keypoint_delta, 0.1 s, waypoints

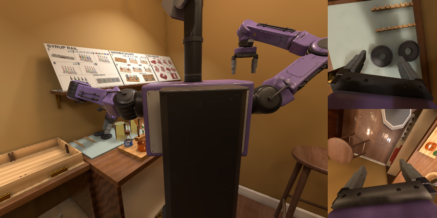R 437 3 827, 0 100 0, -100 0 7, 94. L -418 361 957, -34 91 -22, -53 0 85, 89. Base. Camera 428, -1 23 97, 100 4 0

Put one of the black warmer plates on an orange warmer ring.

R500501501 L495520494501500502499500502 B501500500
